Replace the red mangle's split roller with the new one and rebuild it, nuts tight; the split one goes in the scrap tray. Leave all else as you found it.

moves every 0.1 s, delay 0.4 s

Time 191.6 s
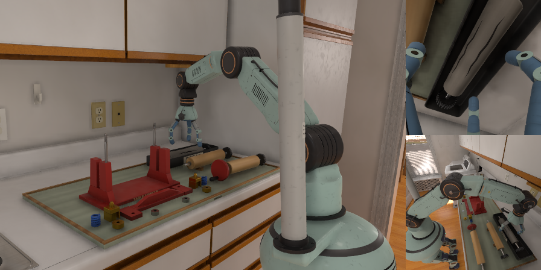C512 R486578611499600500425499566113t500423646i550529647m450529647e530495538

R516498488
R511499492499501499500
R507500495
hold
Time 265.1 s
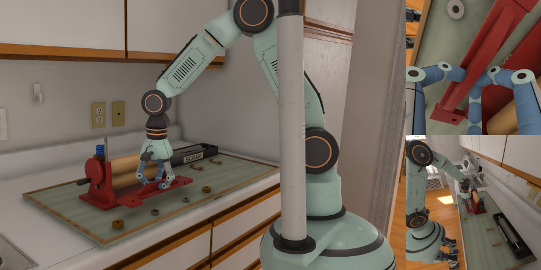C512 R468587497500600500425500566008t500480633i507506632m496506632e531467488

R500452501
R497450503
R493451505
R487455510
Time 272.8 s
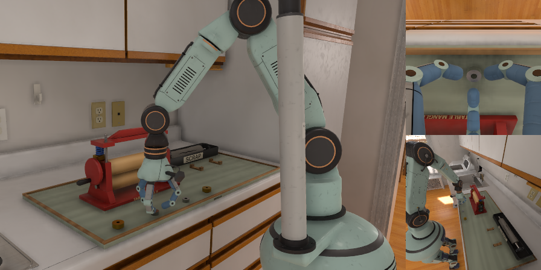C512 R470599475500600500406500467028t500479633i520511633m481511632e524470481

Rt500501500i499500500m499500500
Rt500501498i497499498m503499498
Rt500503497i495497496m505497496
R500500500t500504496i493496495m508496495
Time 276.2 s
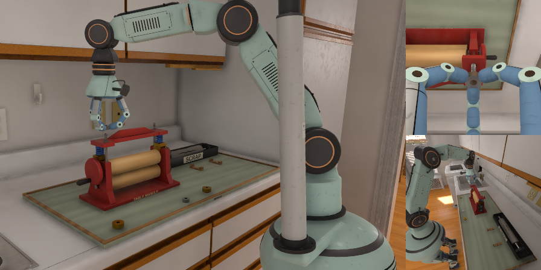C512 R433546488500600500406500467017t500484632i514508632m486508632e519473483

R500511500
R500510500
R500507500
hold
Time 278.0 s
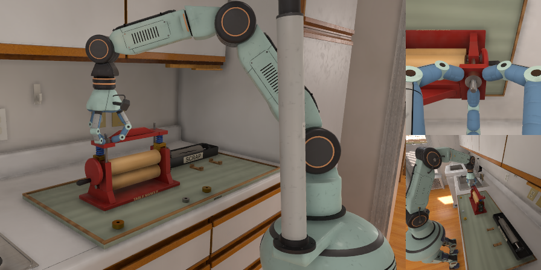C512 R434554489500600500406500467032t500476632i521512632m480512632e518474484

R512475500i499500500m502498500
R526488500i499499500m503498500
R540510500
R547522501
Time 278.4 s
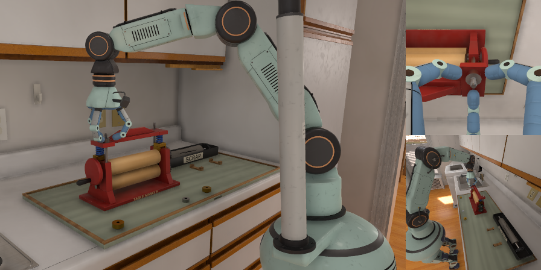C512 R434550489500600500406500467037t500475633i522513633m476514633e520473484

R547525501
R546528503
R545530505
R541533508
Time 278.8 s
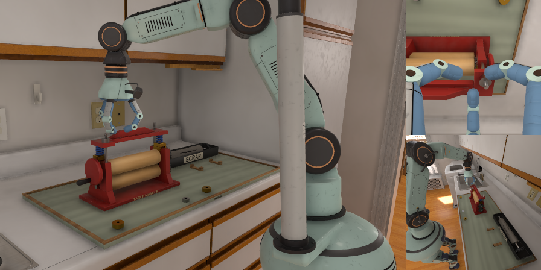C512 R447549488500600500406500467033t500475633i522512633m479512633e533465484

R537537510
R534539512
R532541514
R528539514
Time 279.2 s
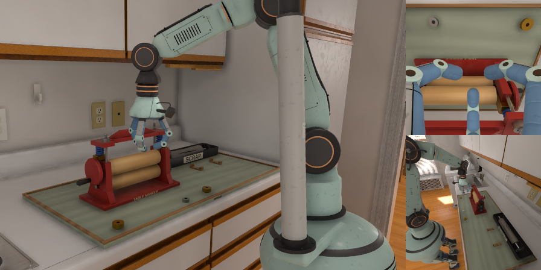C512 R467562490500600500406500467033t500475633i522512633m479512633e545461484

R526536513
R521528510
R514519507500500500500
R507509503
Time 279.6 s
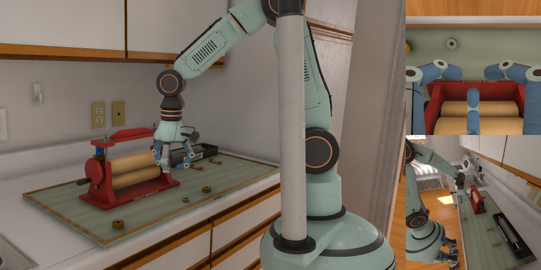C512 R481579495500600500406500467033t500475633i522512633m479512633e546461486

R502503501
hold
hold
R501507500
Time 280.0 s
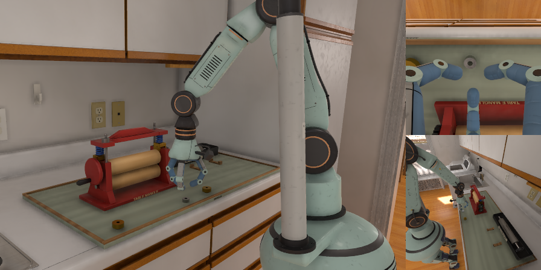C512 R489589499500600500406500467033t500475633i522512633m479512633e544461487

R502514500
R501519500
R500521500t500504500i495498500m505498500
R500517500
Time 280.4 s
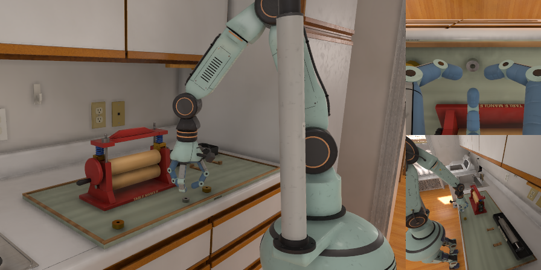C512 R489591499500600500406500467033t500475633i522512633m479512633e543462487

R500511500t500504500i495498500m505497500
Rt500504500i495497500m504497500
Ri496497500m504497500
Rt500504500i496497500m504497500
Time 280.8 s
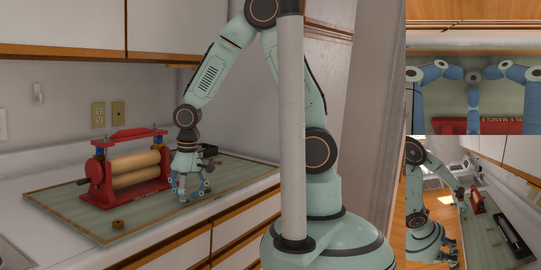C512 R490599499500600500406500467027t500478633i519511633m482511633e537465489

Rt500504500i499500500m501500500
R501501500t500501499i497499498m503499498
Rt500502497i494497496m505497496
R500500500t500503496i492495494m508495494
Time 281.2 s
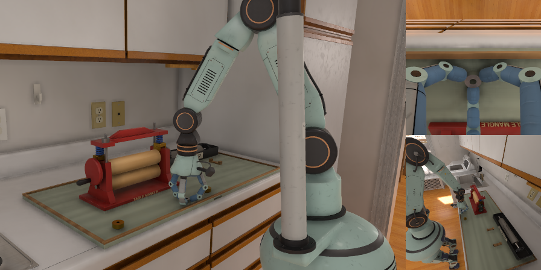C512 R489600499500600500406500467019t500482633i515508633m485508633e536465490

R500495500t500504497i493495495m507496495
R500488500i494496496m507497496
R499481501
R498475503m506497497
R496467507
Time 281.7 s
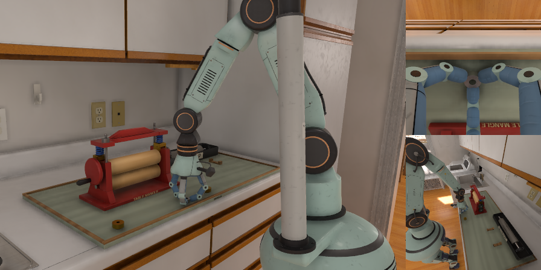C512 R490600499500600500406500467016t500482632i513508632m486507631e536465489

R493460512
R491457516
R490456518
R489455519
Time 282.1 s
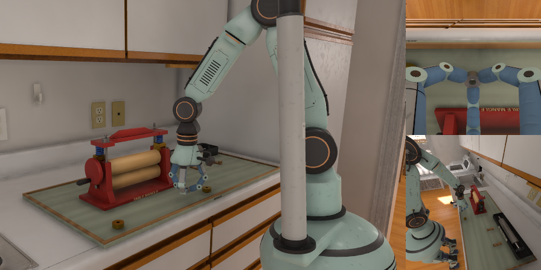C512 R489589501500600500406500467016t500482632i514508632m487508632e545461487

R489456520
R486459523
R482462526
R478468530
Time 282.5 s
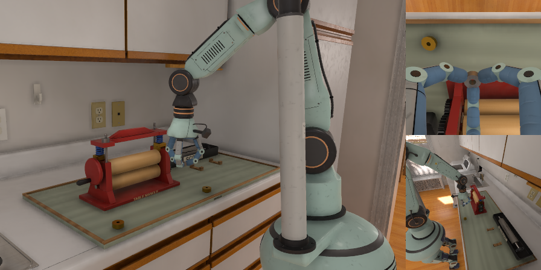C512 R485570508500600500406500467016t500482632i514508632m487508632e554459486

R475474532
R472479535
R471483535
R473486533
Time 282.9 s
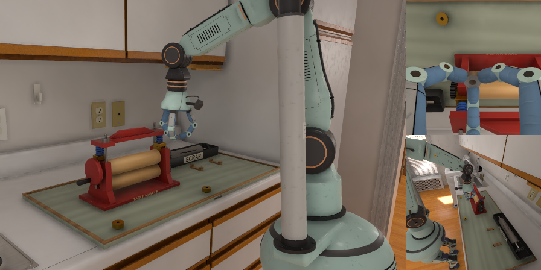C512 R478553519500600500406500467016t500482632i514508632m487508632e552459487

R476488529
R482490522
R489493514
R495497507
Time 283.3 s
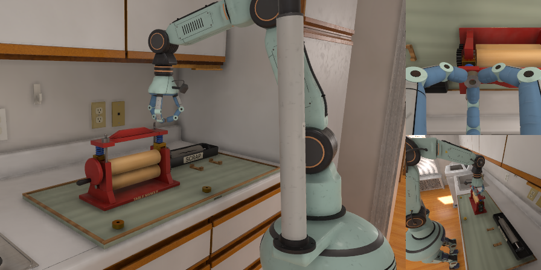C512 R466544534500600500406500467016t500482632i514508632m487508632e541464494

hold
hold
hold
R499507500
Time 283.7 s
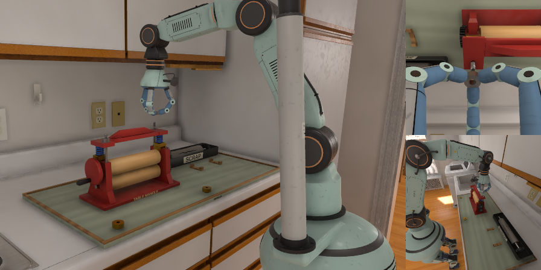C512 R461541541500600500406500467016t500482632i514508632m487508632e535467498

R499513500
R499515500
R500512500
R500509500
R500509500
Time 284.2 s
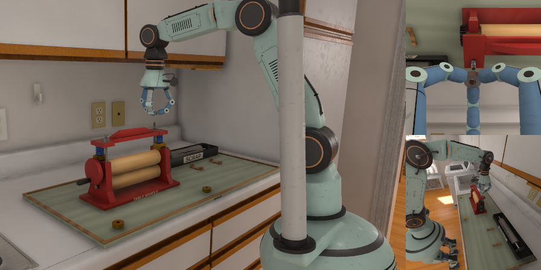C512 R460543541500600500406500467016t500482632i514508632m487508632e534468499

R500510500
R500511500
R500512500
R500511500
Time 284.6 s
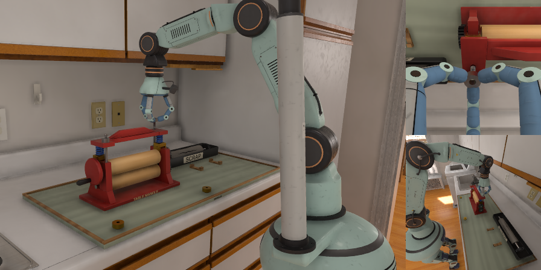C512 R460548541500600500406500467016t500482632i514508632m487508632e534468499

R500507500
R500502500
hold
hold
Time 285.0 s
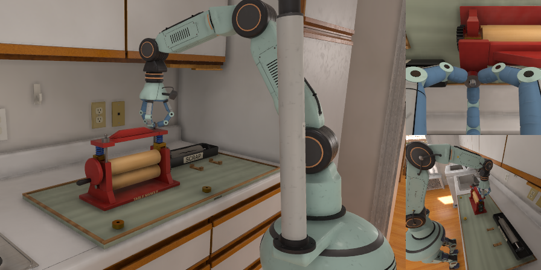C512 R460553541500600500406500467016t500482632i514508632m487508632e533469500

Rt500503498i495497497m504497497
Rt500501499i498499499m502499499
Rt500499500i501501500m499501500
Rt500497500i503502500m498502500
Rt500495500i505503500m496503500
